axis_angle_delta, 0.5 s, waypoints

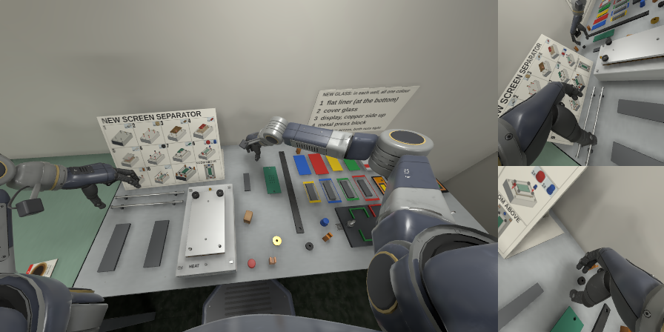R 603 -77 76, -1 0 -100, 93 37 -1, 44, tips 15 17 124, 24 76 125, 6 76 125, -10 41 66, -22 39 59. L 393 360 173, 0 0 -100, -65 76 0, 86, tips 15 4 125, 23 -97 126, 7 -97 125, -10 -40 66, -22 -39 60. Base. Head -6 52. Camera 109 -7 622, 62 -6 -79, -10 -99 0

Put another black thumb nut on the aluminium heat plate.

right position: 4.2 -2.9 -2.8; rotation: -0.01 -0.08 1.00 8.0; gripper: 4.4; thumb: 0.0 0.0 0.0; index: 0.0 0.0 0.0; middle: 0.0 0.0 0.0; ring: 0.0 0.0 0.0; little: 0.0 0.0 0.0
left position: 0.0 0.0 0.0; gripper: 8.6; thumb: 0.0 0.0 0.0; index: 0.0 0.0 0.0; middle: 0.0 0.1 0.0; ring: 0.0 0.0 0.0; little: 0.0 0.0 0.0
base: 0.0 0.0 0.0
